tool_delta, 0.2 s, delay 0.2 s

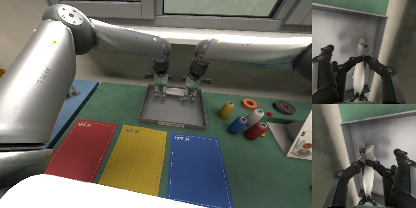R 203 479 537, 5 94 33, -15 33 -93, 0, tips 0 -7 144, 23 78 145, 0 10 145, -23 78 145. L 35 480 565, 5 94 32, 14 -33 93, 0, tips 0 11 144, 23 -78 145, 0 -7 144, -23 -77 145. Base. Camera 1372, 0 75 66, 100 0 0

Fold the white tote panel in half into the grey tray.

R500522503484500500500t500522488i500501500m500469482r500500500 L501477503515500500500t500480490i500500500m500528482r500500499 B500500500
